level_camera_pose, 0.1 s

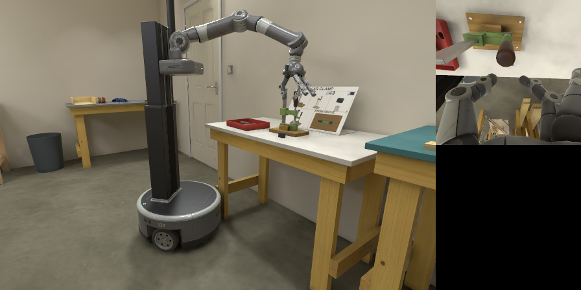R 389 61 1297, -11 99 -11, 55 -3 -83, 45, tips 0 -35 175, 30 124 158, 0 33 178, -30 121 160. Base. Camera 1043, 0 25 97, 100 1 0
R597515574489599489555497417045t500500500i500500500m500500500r500500500 B500500500

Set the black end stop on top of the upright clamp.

R590527568505600497555495417045r500504497
